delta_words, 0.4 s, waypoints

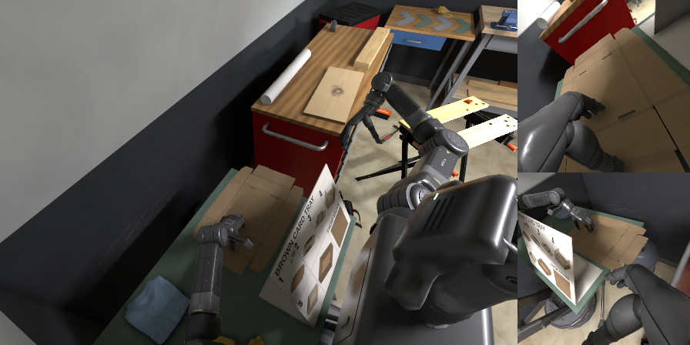R 363 637 674, 16 69 -71, -95 31 8, 96, tips 15 -12 123, 21 106 124, 4 106 125, -13 107 122, -28 104 102. L -101 862 421, 1 100 0, -32 1 -95, 87, tips 15 2 125, 21 -99 126, 4 -101 126, -12 -99 122, -28 -100 105. Base. Camera 1689, -2 76 65, 100 2 0

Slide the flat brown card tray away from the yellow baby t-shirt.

R right 0 tipaway 0t500500500i500500500r500500500 L left 27 near 42 tipnear 1 cw 3 close 10t500491500i500500500m500505500r500504500l500503502 B500500500
